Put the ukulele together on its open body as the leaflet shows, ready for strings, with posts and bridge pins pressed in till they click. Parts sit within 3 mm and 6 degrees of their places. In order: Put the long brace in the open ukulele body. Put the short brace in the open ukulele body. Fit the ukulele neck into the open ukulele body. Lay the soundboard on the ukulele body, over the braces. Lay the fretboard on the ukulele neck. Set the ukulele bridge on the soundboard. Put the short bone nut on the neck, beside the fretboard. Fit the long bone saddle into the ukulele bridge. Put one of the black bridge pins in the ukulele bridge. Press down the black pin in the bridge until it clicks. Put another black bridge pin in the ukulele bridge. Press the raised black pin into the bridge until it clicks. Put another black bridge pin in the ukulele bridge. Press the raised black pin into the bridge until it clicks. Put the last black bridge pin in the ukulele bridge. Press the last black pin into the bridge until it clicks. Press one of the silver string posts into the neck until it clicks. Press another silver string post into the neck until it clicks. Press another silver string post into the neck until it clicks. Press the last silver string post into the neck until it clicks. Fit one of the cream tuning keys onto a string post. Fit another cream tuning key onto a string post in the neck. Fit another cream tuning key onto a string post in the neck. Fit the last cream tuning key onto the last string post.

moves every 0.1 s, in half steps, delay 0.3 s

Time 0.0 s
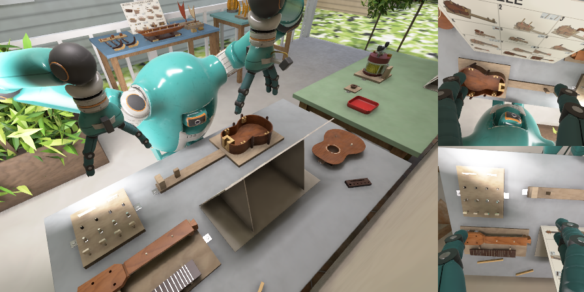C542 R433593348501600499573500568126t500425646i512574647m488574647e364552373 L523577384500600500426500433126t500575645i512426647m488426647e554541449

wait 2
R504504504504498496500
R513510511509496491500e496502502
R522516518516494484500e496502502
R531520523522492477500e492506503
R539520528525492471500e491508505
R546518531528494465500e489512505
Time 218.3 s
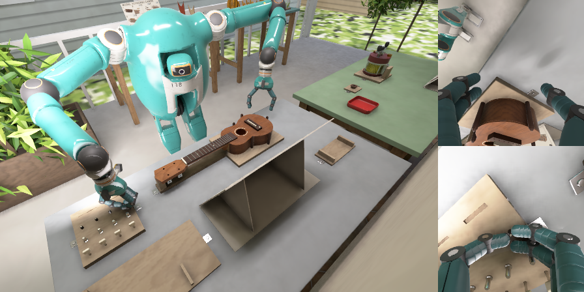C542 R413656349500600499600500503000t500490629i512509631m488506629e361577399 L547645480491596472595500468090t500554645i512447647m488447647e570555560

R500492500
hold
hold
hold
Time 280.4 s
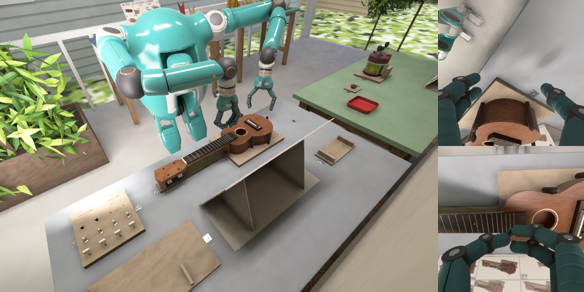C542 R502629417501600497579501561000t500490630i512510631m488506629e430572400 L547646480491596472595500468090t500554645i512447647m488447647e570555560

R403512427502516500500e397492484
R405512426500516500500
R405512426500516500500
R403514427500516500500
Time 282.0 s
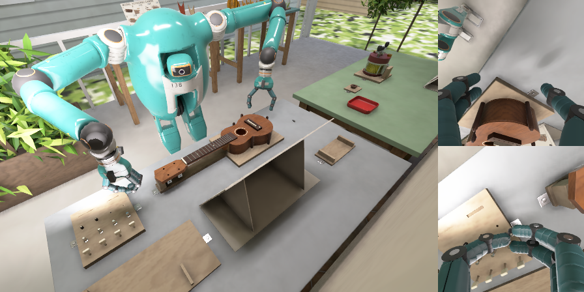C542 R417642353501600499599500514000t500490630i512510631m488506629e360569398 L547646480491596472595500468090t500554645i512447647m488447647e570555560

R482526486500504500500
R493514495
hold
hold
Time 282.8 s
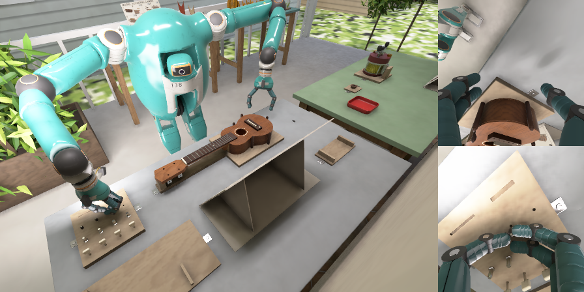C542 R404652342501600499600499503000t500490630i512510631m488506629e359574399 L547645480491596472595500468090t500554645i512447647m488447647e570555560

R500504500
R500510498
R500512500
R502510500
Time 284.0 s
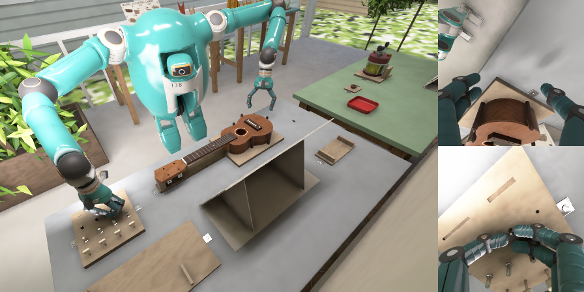C542 R404656342500600498600500503006t500487630i512512631m488508629e359576399 L547645480491596472595500468090t500554645i512447647m488447647e570555560

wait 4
R500498502
hold
hold
hold
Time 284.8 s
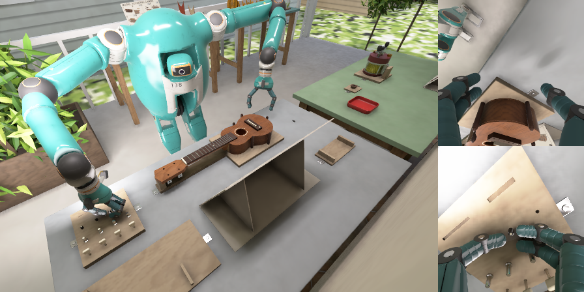C542 R404656342501600498600500503013t500485630i512515630m488514630e359576399 L547645480491596472595500468090t500554645i512447647m488447647e570555560

Rt500506500i500495500m500495500
hold
Ri500495500
Rt500504500i500495500m500495500
Rt500503500i500495500m500495500
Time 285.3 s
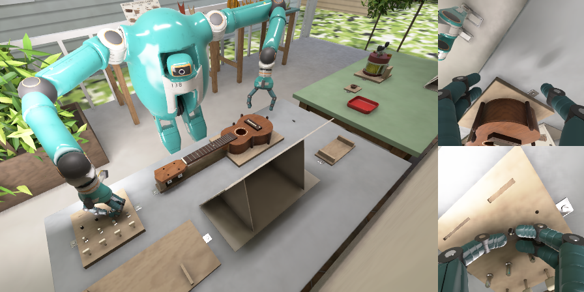C542 R404656342500600498600500503008t500487630i512513630m488512630e359576399 L547645480491596472595500468090t500554645i512447647m488447647e570555560

Rt500499500i500499500m500495500
Rt500501499i500499499m500500499
Rt500503497i500497498m500500499
hold
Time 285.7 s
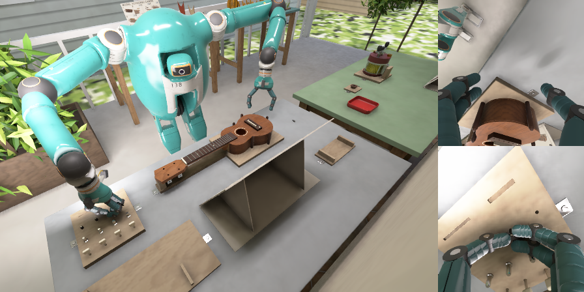C542 R404655342501600498600500503000t500491630i512509631m488506630e359576399 L547645480491596472595500468090t500554645i512447647m488447647e570555560

Ri500496498m500499500
R500498500
R500494500
R500492500
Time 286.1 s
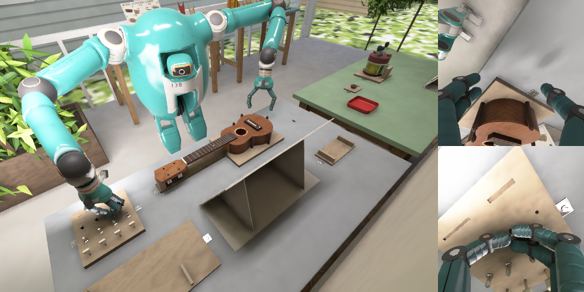C542 R404656342501600498600500503000t500491629i512509631m488506630e359576399 L547645480491596472595500468090t500554645i512447647m488447647e570555560

hold
hold
hold
R500506498
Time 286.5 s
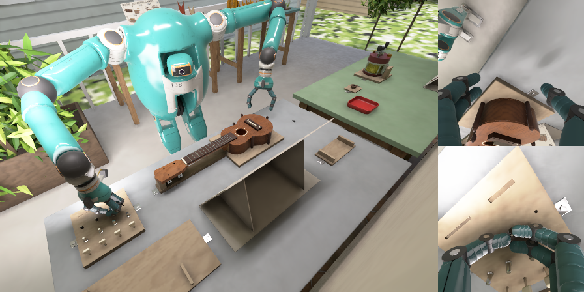C542 R404655342500600498600500503000t500491629i512509631m488505630e359575399 L547645480491596472595500468090t500554645i512447647m488447647e570555560

R500510498502498500500t500502499i500497499
R500508500t500501500i500499500
Rt500499500i500501500m500501500
Rt500497500i500502500m500503500
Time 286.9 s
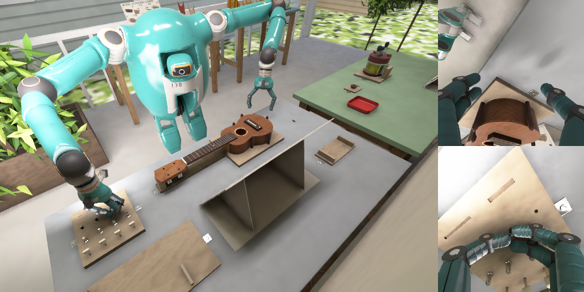C542 R404655342501600498600499504000t500491629i512509631m488505630e359575399 L547645480491596472595500468090t500554645i512447647m488447647e570555560

Rt500496500i500504500m500504500
Rt500496500i500504500m500507500
Rt500497500m500506501
hold
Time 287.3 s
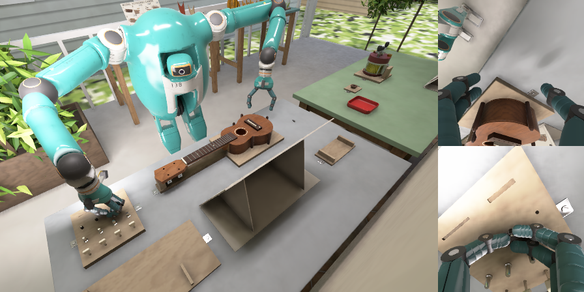C542 R404656342501600499600499504002t500489629i512510631m488507630e360576399 L547645480491596472595500468090t500554645i512447647m488447647e570555560

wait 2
Rt500506500i500494499m500495500
hold
Rm500495500
Rt500504500i500495500m500495500
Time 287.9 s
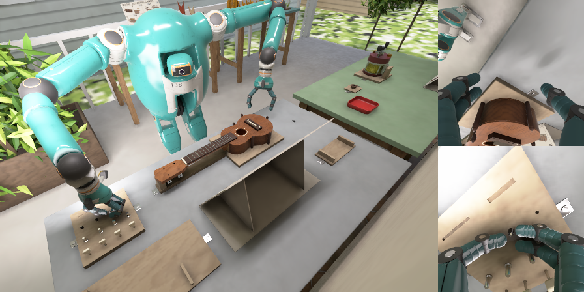C542 R404656342501600499600499504011t500486629i512514631m488513630e360576399 L547645480491596472595500468090t500554645i512447647m488447647e570555560

Rt500499500i500499500m500500499
Rt500501498i500498498m500500499
Rt500502497i500497497m500500499
Rt500503498i500497498m500498500
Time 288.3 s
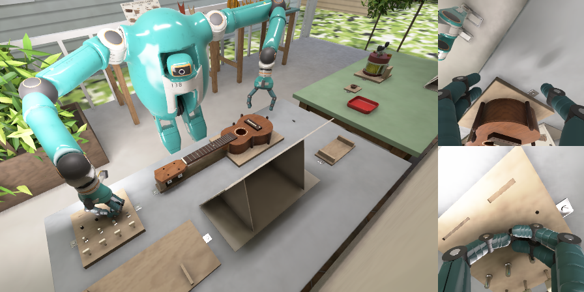C542 R404656342501600499600499504001t500491630i512510631m488507631e360576399 L547645480491596472595500468090t500554645i512447647m488447647e570555560

hold
hold
R500498500
R500494500i500496498
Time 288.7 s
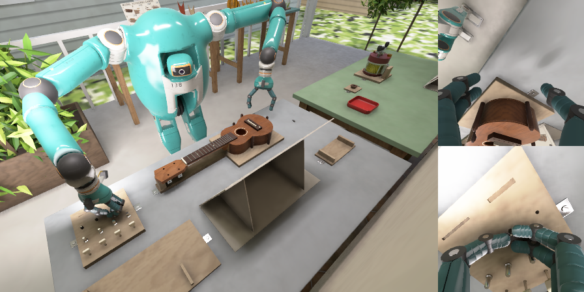C542 R404656342501600499600499504001t500490629i512509631m488507630e360576399 L547645480491596472595500468090t500554645i512447647m488447647e570555560

R500494500
hold
hold
R500502500500502502500
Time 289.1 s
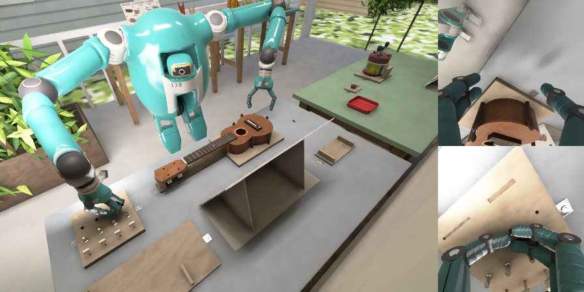C542 R404655342501600499600499504000t500491629i512510631m488505630e360576399 L547645480491596472595500468090t500554645i512447647m488447647e570555560

R500506500t500502499i500497499
Rt500501500i500499500
Rt500499500i500501500m500501500
Rt500497500i500502500m500503500
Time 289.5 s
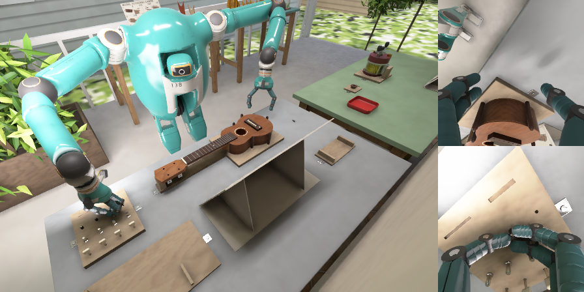C542 R404655342500600499600500504000t500491629i512510631m488505630e360576399 L547645480491596472595500468090t500554645i512447647m488447647e570555560

Rt500496500i500504500m500504500
Rt500496500m500507501
hold
hold
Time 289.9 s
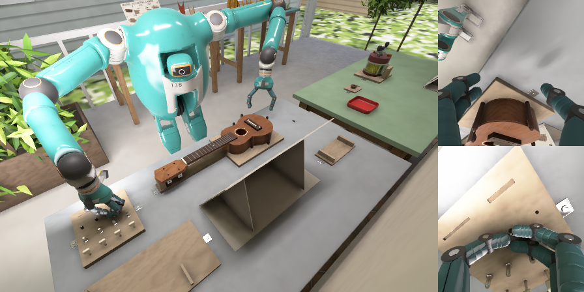C542 R404656342500600499600500503002t500490629i512510631m488506630e360576399 L547645480491596472595500468090t500554645i512447647m488447647e570555560

hold
hold
R502500500
hold
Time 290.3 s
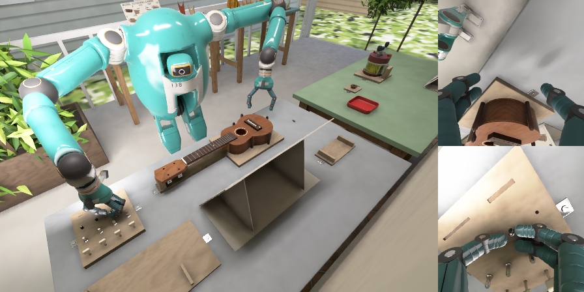C542 R404656342500600499600500503010t500486629i512514631m488513631e360576399 L547645480491596472595500468090t500554645i512447647m488447647e570555560

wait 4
R500502498
hold
hold
hold
Rt500506500i500494499m500495500
hold
Rm500495500
Rt500504500i500495500m500495500
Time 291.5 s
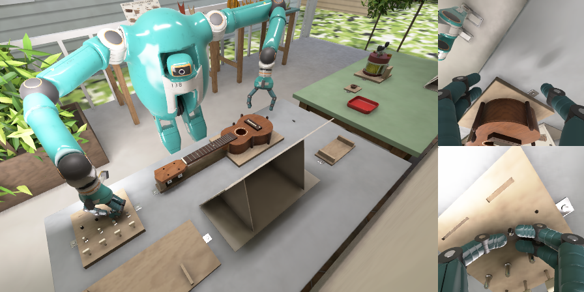C542 R404656342500600499600500503010t500486629i512514631m488513631e360576399 L547645480491596472595500468090t500554645i512447647m488447647e570555560

Rt500500499i500499499m500499499
Rt500502498i500497498m500499499
R500500500t500502497
R500494500t500504498i500496498m500498499
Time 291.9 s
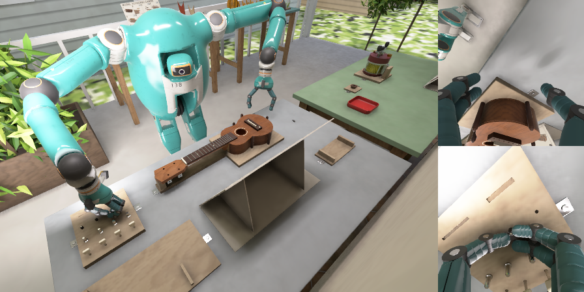C542 R404656342500600499600500503001t500490630i512510631m488507631e360576399 L547645480491596472595500468090t500554645i512447647m488447647e570555560

R500492500
Rt500503498
hold
hold
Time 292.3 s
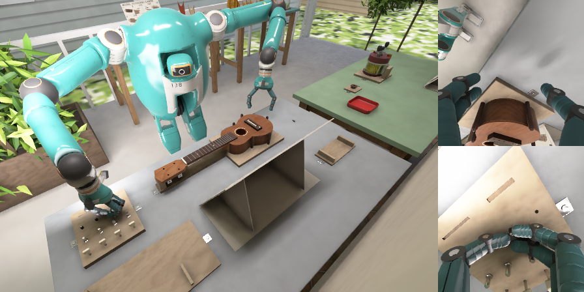C542 R404655342500600499600500503001t500490629i512510631m488506630e360576399 L547645480491596472595500468090t500554645i512447647m488447647e570555560

R500504500
R500506502500500498500t500502499i500497499
R500506502t500501500i500499500
Rt500499500i500501500m500501500
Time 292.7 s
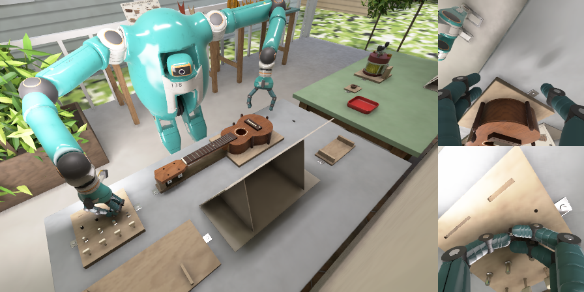C542 R404655342500600499600500503000t500490629i512510631m488505629e360576399 L547645480491596472595500468090t500554645i512447647m488447647e570555560

Rt500498500i500502500m500503500
Rt500496500i500504500m500504500
Rt500496500m500507501
hold
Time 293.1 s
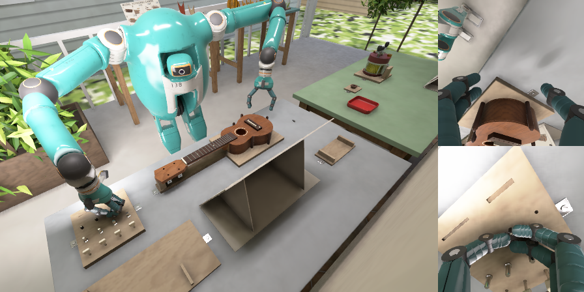C542 R404656342501600499600499503000t500490630i512510631m488505629e360576399 L547645480491596472595500468090t500554645i512447647m488447647e570555560

Ri500501499
hold
hold
Rm500501500
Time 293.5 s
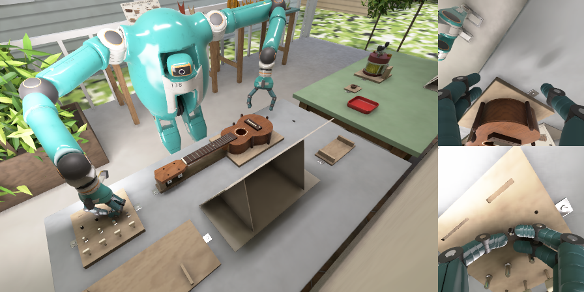C542 R404656342501600499600499503009t500486630i512513631m488511630e360576399 L547645480491596472595500468090t500554645i512447647m488447647e570555560

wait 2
Rt500505500i500495500m500495500
Rm500495500
Rt500505500i500495500
Rt500504500i500495500m500495500
Rt500499500i500499500m500495500
Rt500500499i500499499m500500499
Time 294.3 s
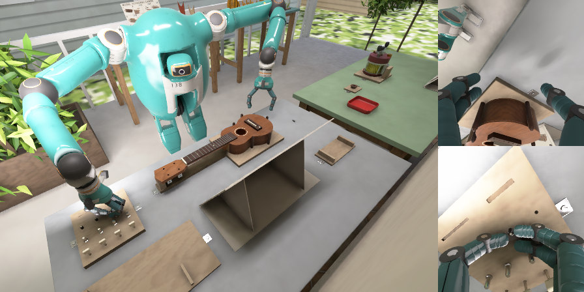C542 R404656342501600499600499503004t500489630i512511630m488510630e360576399 L547645480491596472595500468090t500554645i512447647m488447647e570555560

Rt500502497i500497498m500500499
hold
Rt500504498m500499500
hold
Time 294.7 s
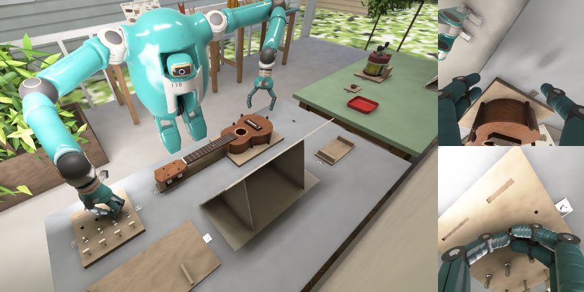C542 R404656342501600499600499503001t500490630i512509631m488506630e360576399 L547645480491596472595500468090t500554645i512447647m488447647e570555560

R500498500t500503499
R500494500i500496498
hold
R500496500
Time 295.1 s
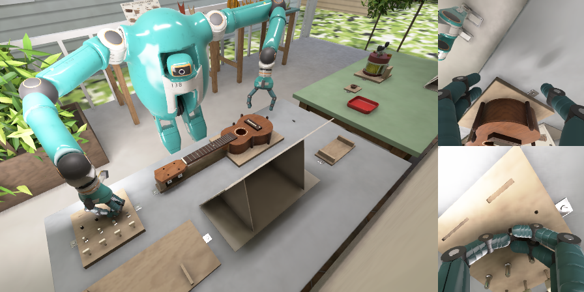C542 R404656342501600499600499503000t500490629i512510631m488506630e360576399 L547645480491596472595500468090t500554645i512447647m488447647e570555560

hold
hold
hold
Rt500505497i500494497m500498499
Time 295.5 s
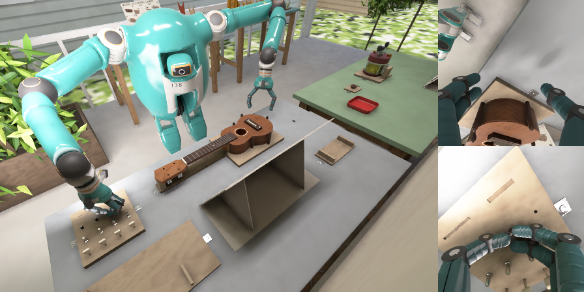C542 R404655342501600499600499503000t500490630i512510631m488506630e359576399 L547645480491596472595500468090t500554645i512447647m488447647e570555560

Rt500507496i500492496m500496498
hold
Ri500491495
Rt500507496i500490495m500498499
hold
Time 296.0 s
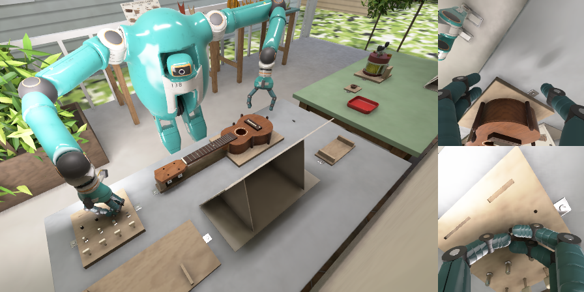C542 R404655342501600499600499503000t500491630i512510631m488503628e359576399 L547645480491596472595500468090t500554645i512447647m488447647e570555560

Ri500490494
hold
hold
hold
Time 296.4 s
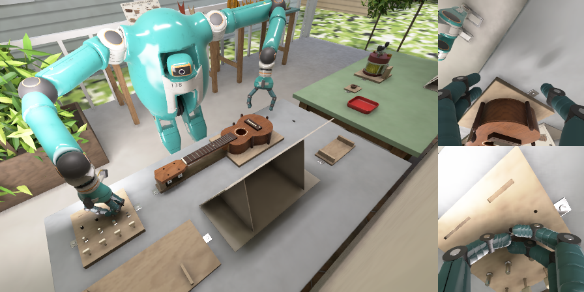C542 R404655342501600499600499503000t500492630i512510632m488502628e359576399 L547645480491596472595500468090t500554645i512447647m488447647e570555560

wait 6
Ri500489493
hold
hold
R502488500
R506474503
R520460514500504500500
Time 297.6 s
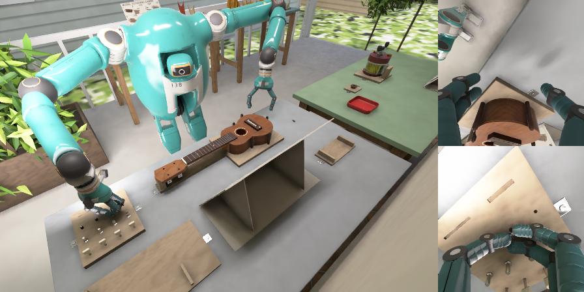C542 R404655342501600499600499503000t500491630i512510632m488502628e359576399 L547645480491596472595500468090t500554645i512447647m488447647e570555560

R535452526500506498500
R559448543500510498500e500470498
R580452561500514498500
R590460568500516498500
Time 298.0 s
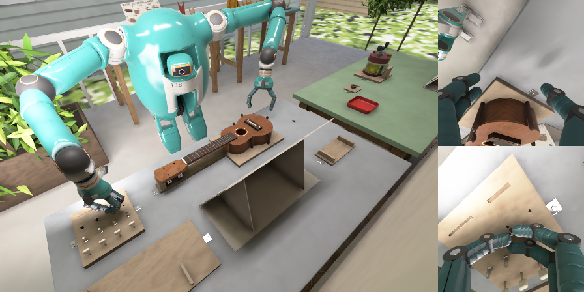C542 R406650344501600499600499502000t500491630i512510632m488502628e359573399 L547645480491596472595500468090t500554645i512447647m488447647e570555560

R593466572500518498500
R595472572500518496500
R597476573500516496500
R597478573500514498500e556500481
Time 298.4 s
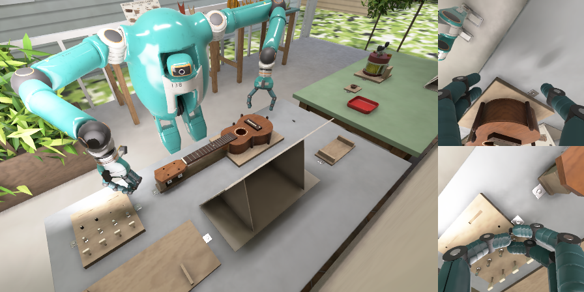C542 R422639356502600498600498493000t500491630i512510632m488502628e360568398 L547645480491596472595500468090t500554645i512447647m488447647e570555560

R597478573500514498500
R597480573500514498500
R597484573500514496500
R597486573502514496500
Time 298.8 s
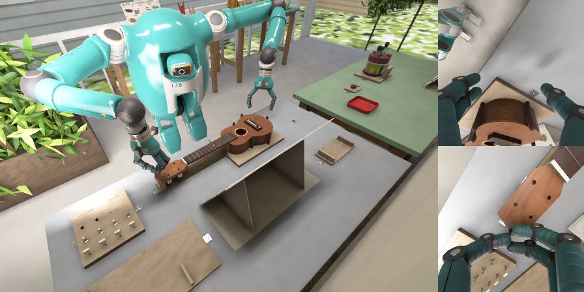C542 R443634372504600497598495480000t500491630i512510632m488502628e370569395 L547645480491596472595500468090t500554645i512447647m488447647e570555560

R597488573502514496500t500507497i500488493
R597488573500514498500e597502499
R597490575500514498500
R597492575500514496500
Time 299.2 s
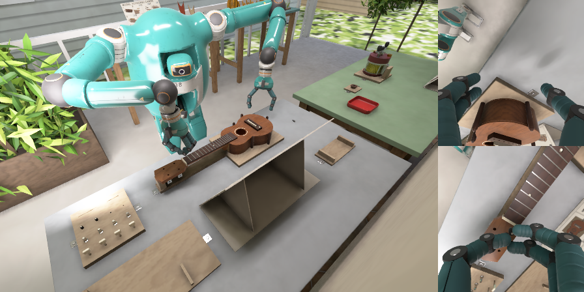C542 R465630388506600496595493470000t500491630i512510632m488502628e387571392 L547645480491596473595500468090t500554645i512447647m488447647e570555560

R597494573500514496500
R597496573500514496500
R597498575500514496500
R597502575500516496500e600498547
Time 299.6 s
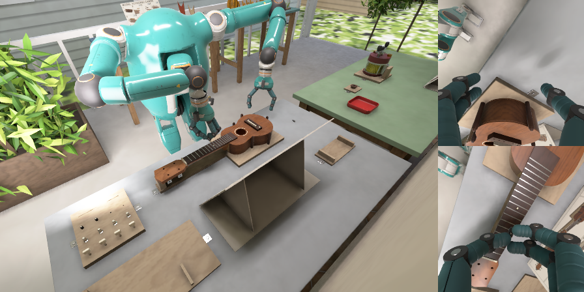C542 R487628405507600495591491460000t500491631i512510632m488502628e409572393 L547645480491596472595500468090t500554645i512447647m488447647e570555560

R597504573500516496500e597496553
R595510572499516494500
R589518570499514494500
R575524558500514496500
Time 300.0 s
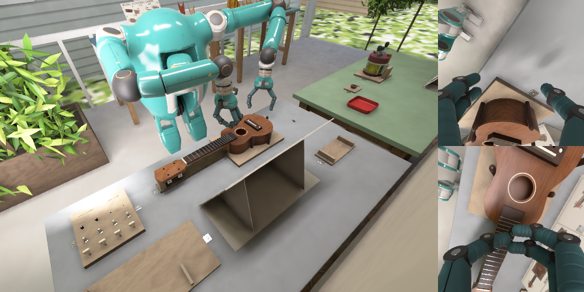C542 R508627421509599494586489450000t500491631i512510632m488502628e432573401 L547645480491596472595500468090t500554645i512447647m488447647e570555560

R557530544500512496500
R535530528
R520524514500502498500
R509514505500502498500
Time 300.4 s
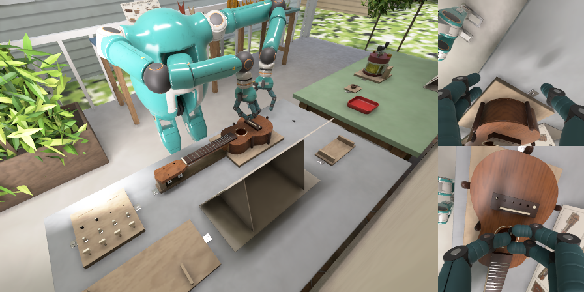C542 R527631436510599493579487440000t500491631i512510632m488502628e451574416 L547645480491596472595500468090t500554645i512447647m488447647e570555560

hold
hold
hold
hold
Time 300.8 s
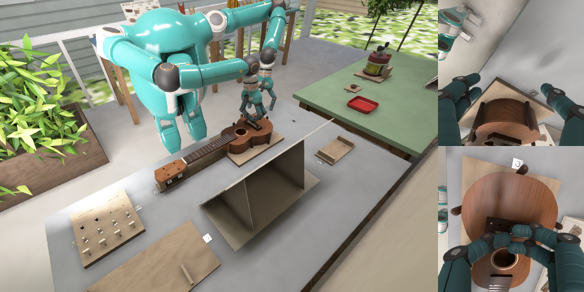C542 R533636440511599492577486437000t500491631i512510632m488502628e455577421 L547645480491596472595500468090t500554645i512447647m488447647e570555560

R498502502505500507500
R498502504508500515500
R500502504510500519500
R501504506510500521500
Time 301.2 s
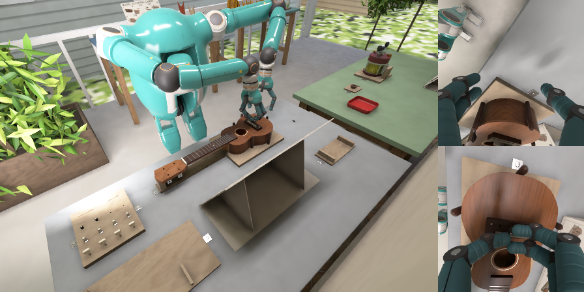C542 R533636440511599493577487437000t500491631i512510632m488502628e455577421 L547645480491596472595500468090t500554645i512447647m488447647e570555560

R501504506510500517500
R500502504507500511500
R500500502503500506500
R500500500
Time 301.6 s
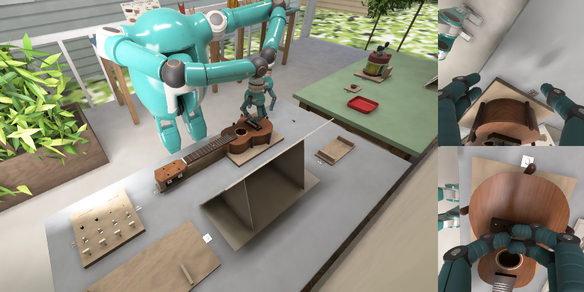C542 R532637442497600501577503437000t500491631i512510632m488502628e460577427 L547645480491596472595500469090t500554645i512447647m488447647e570555560

hold
hold
hold
R500502500
R500504500
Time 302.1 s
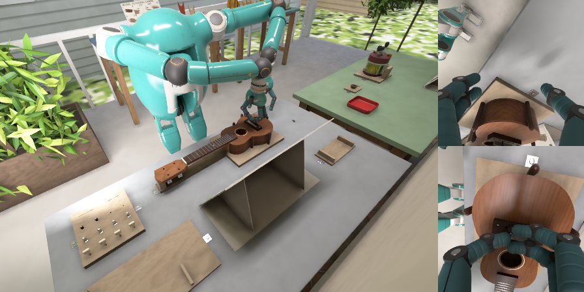C542 R532637442493600503577507437000t500491631i512510632m488502628e462576431 L547645480491596472595500468090t500554645i512447647m488447647e570555560

hold
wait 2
R500504500t500507495i500490494
R500506500t500506496i500491495m500500501
Rt500505496i500492495m500501501
